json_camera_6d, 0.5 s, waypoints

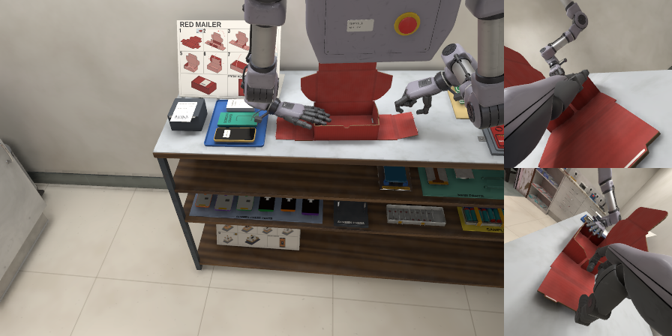R 543 -192 1421, -8 63 78, -99 -17 3, 29, tips 15 16 108, 24 76 110, 5 44 74, -11 40 66, -27 37 60. L 194 -127 1502, 53 71 46, -77 19 60, 30, tips 56 -104 74, 31 -145 95, 5 -153 102, -20 -144 98, -44 -123 85. Base. Camera 987, -9 -70 -71
{"right": {"position": [0.543, -0.192, 1.421], "rotation": [-0.150, 0.761, -0.631, -0.985, -0.167, 0.032], "gripper": 0.029, "thumb": [0.015, 0.016, 0.108], "index": [0.024, 0.076, 0.110], "middle": [0.005, 0.044, 0.074], "ring": [-0.011, 0.040, 0.066], "little": [-0.027, 0.037, 0.060]}, "left": {"position": [0.194, -0.127, 1.502], "rotation": [-0.346, 0.674, -0.652, -0.774, 0.188, 0.605], "gripper": 0.030, "thumb": [0.056, -0.104, 0.074], "index": [0.031, -0.145, 0.095], "middle": [0.005, -0.153, 0.102], "ring": [-0.020, -0.144, 0.098], "little": [-0.044, -0.123, 0.085]}, "base": [0.000, 0.000, 0.000]}

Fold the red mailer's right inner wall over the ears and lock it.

{"right": {"position": [0.550, -0.156, 1.459], "rotation": [-0.164, 0.716, -0.678, -0.979, -0.204, 0.022], "gripper": 0.029, "thumb": [0.015, 0.016, 0.108], "index": [0.024, 0.076, 0.110], "middle": [0.005, 0.044, 0.074], "ring": [-0.011, 0.040, 0.066], "little": [-0.027, 0.037, 0.059]}, "left": {"position": [0.193, -0.118, 1.506], "rotation": [-0.341, 0.644, -0.685, -0.795, 0.190, 0.575], "gripper": 0.028, "thumb": [0.056, -0.105, 0.074], "index": [0.030, -0.140, 0.101], "middle": [0.005, -0.154, 0.102], "ring": [-0.021, -0.144, 0.097], "little": [-0.043, -0.115, 0.093]}, "base": [0.000, 0.000, 0.000]}
